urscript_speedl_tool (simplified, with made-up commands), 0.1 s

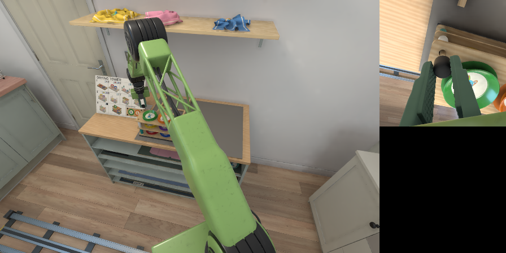R -318 731 952, 0 100 0, 95 0 30, 21. Base. Camera 921, 0 69 72, 100 0 0

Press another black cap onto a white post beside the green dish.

speedl(in_tool([0.000, 0.000, 0.000, 0.00, 0.00, 0.00]), a=5)
rq_move(231)
set_base([0.000, 0.000, 0.00])
